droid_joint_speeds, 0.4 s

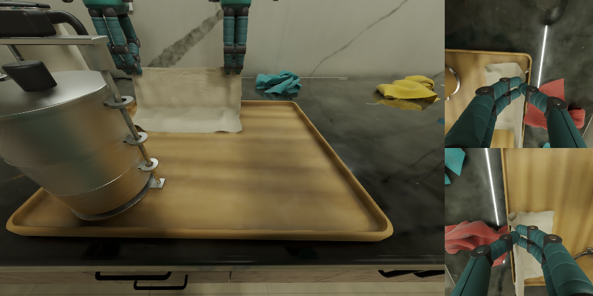R joints 94 24 -70 58 87 -91 -127, 555 -23 965, 1 -1 -100, -100 0 -1, 0, tips 0 -7 145, 12 3 146, -12 2 146. L joints 89 50 -75 74 -87 87 41, 558 199 965, 1 -1 -100, 100 -2 1, 0, tips 0 8 146, 12 -4 147, -12 -3 147. Torso joints 487. Base. Head 0 42. Camera 192 0 1050, 74 0 -67, 0 -100 0

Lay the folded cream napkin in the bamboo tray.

[-0.11, 0.15, -0.01, 0.49, -0.08, 0.06, 0.32, 1.00, 0.000, 0.000, 0.000, 0.000, 0.000, 0.000, 0.000, 0.000, 0.000, -0.10, 0.17, 0.00, 0.41, -0.07, -0.13, 0.25, 1.00, 0.000, 0.000, 0.000, 0.000, 0.000, 0.000, 0.000, 0.000, 0.000, 0.000, 0.000, 0.000, 0.000, 0.00, 0.00]
